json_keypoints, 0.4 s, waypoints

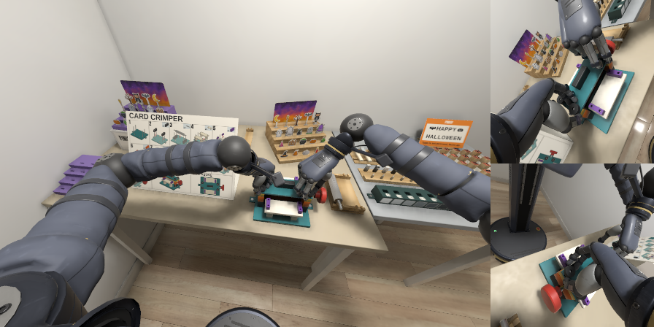R 495 -97 110, 0 -1 -100, -63 78 -1, 26, tips 16 27 123, 25 69 125, 5 67 123, -9 40 58, -22 40 52. L 476 52 111, -1 1 -100, -90 44 1, 27, tips 18 -26 124, 24 -67 125, 7 -69 125, -10 -41 58, -22 -41 53. Base. Camera 131 21 522, 72 18 -67, 25 -97 0
{"right": {"points": [494.7, -95.7, 230.2, 509.1, -114.7, 110.3, 480.2, -79.1, 110.0], "thumb": [16.0, 27.1, 123.3], "index": [25.3, 69.0, 124.8], "middle": [4.6, 67.0, 123.4], "ring": [-9.1, 39.9, 58.0], "little": [-21.8, 40.4, 52.0]}, "left": {"points": [476.5, 50.9, 230.7, 454.9, 62.3, 111.0, 496.6, 41.7, 110.5], "thumb": [17.9, -26.5, 123.6], "index": [24.3, -66.9, 124.9], "middle": [6.7, -69.2, 124.6], "ring": [-10.0, -40.9, 58.4], "little": [-21.9, -41.0, 52.9]}, "base": [0.0, 0.0, 0.000]}

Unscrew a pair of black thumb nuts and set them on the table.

{"right": {"points": [494.5, -96.0, 231.0, 491.9, -122.0, 111.2, 497.5, -71.3, 110.9], "thumb": [15.3, 23.6, 124.3], "index": [23.7, 69.8, 125.8], "middle": [6.1, 69.8, 125.1], "ring": [-9.8, 39.4, 64.7], "little": [-21.6, 39.5, 59.1]}, "left": {"points": [476.0, 51.3, 230.7, 467.5, 76.4, 110.8, 483.7, 27.1, 110.6], "thumb": [14.9, -23.5, 124.6], "index": [23.3, -70.2, 124.9], "middle": [6.6, -69.5, 125.2], "ring": [-9.9, -40.2, 63.2], "little": [-21.7, -40.3, 57.7]}, "base": [0.0, 0.0, -0.001]}
